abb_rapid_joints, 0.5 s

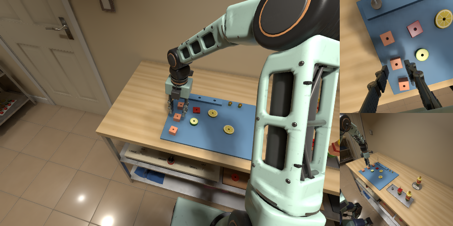R joints -9 38 30 101 -25 48 52, 464 258 76, 1 0 -100, -4 -100 0, 46. Torso joints 388. Base. Camera -7 156 659, 60 18 -78, 28 -96 0
MoveAbsJ [-8.5,38.2,29.9,100.5,-25.1,47.8,52.4], vmax, fine, tool0;
g_MoveTo 45.7;
Set_torso [388.3];
Set_base [0.0,0.0,0.0];

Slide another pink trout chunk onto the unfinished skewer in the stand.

MoveAbsJ [-9.0,40.6,28.7,101.3,-26.1,44.4,52.4], vmax, fine, tool0;
Set_base [-0.1,-0.1,0.0];
